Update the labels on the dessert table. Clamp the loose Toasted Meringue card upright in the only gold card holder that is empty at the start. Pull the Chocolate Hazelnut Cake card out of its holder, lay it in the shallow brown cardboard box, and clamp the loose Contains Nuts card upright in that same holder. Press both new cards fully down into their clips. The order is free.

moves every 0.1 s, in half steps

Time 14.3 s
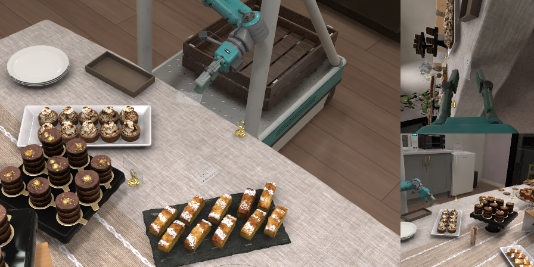C544 R519767565438531428501592539036

R496510494472498489500
R497506497490500497500
hold
hold
hold
R496504494
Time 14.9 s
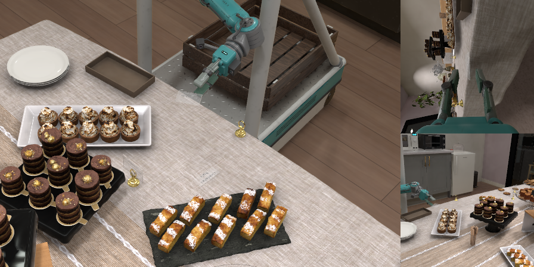C544 R519768564440525424506596527036

R492504491
R490502491
R490502491
R490504491
R490504491
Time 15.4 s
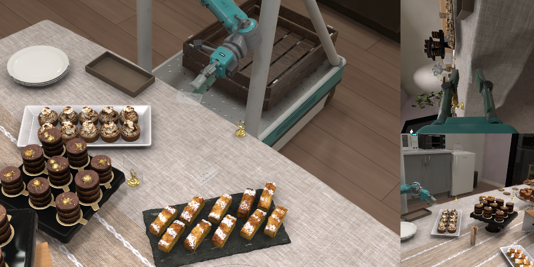C544 R517768562440525424506596527036

R490504491
R490504491
R492502491
R494502492
hold
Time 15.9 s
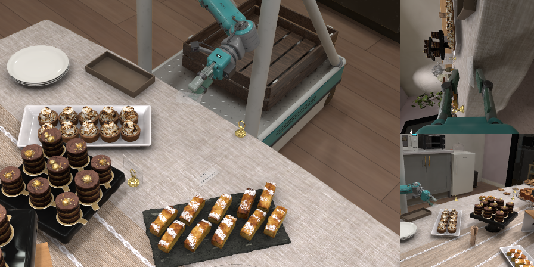C544 R515768560440525424506596527036

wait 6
R498504499501500498464
hold
hold
hold
hold
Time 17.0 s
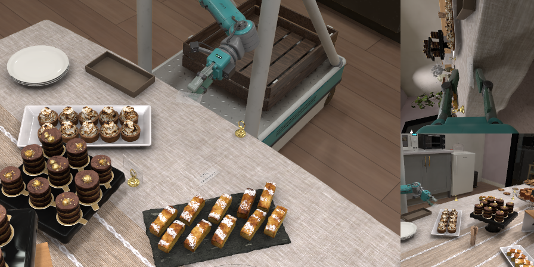C544 R515768560440525424506596527036

hold
hold
hold
hold
hold
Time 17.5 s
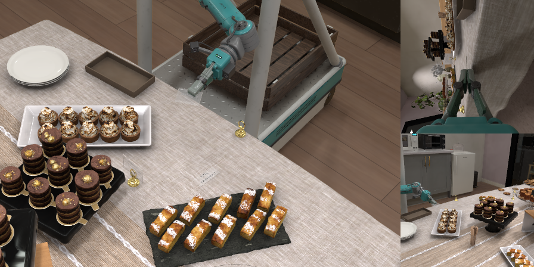C544 R515768560440525424506596527001

hold
hold
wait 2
R502474494510498503500
R508446488523496507500
R512440481540492513500
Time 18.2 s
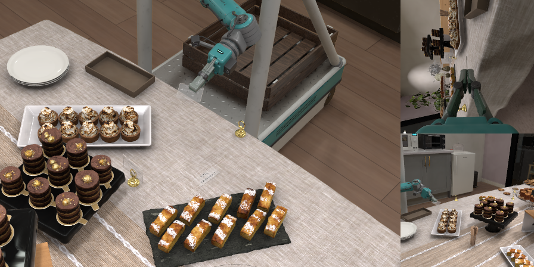C544 R516763559440528425504595532001

R517446474554486515500
R520458471560478515500
R520470471560472515500
R517476472556464514500
R519482473553458513500
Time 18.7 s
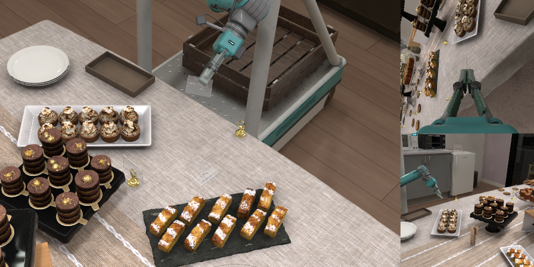C544 R521750552450558436478563575001

R519484473548452509500
R519488473544448508500
R517490474537444508500
R517492474534442507500
R517492474528438505500
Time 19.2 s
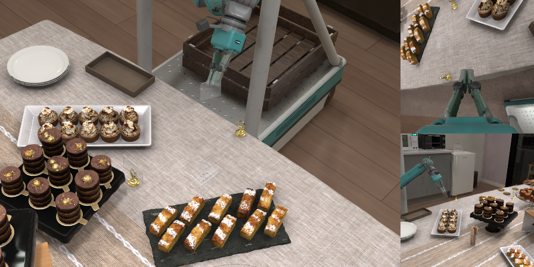C544 R527746545474579444436529571001

R519494474522436505500
R517496474515434505500
R517496474511434504500
R516496476505434504500
R516498476499432504500
